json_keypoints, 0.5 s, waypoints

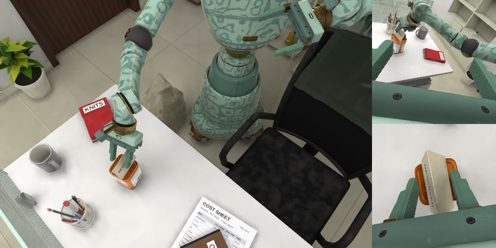R 642 -483 166, 45 -24 -86, -48 -88 -1, 45. L 407 -28 441, 21 -96 -18, -95 -24 18, 110. Camera 986 -267 977, -50 0 -87, 3 100 -2
{"right": {"points": [587.8, -453.6, 269.0, 658.1, -454.1, 166.4, 626.6, -511.4, 165.9]}, "left": {"points": [382.0, 87.0, 462.8, 345.0, -44.0, 453.2, 469.0, -12.8, 429.8]}}

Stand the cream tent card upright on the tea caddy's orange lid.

{"right": {"points": [566.1, -441.7, 308.1, 636.5, -442.4, 205.5, 604.9, -499.6, 205.1]}, "left": {"points": [382.1, 86.9, 462.7, 345.0, -44.1, 453.1, 469.0, -12.9, 429.8]}}
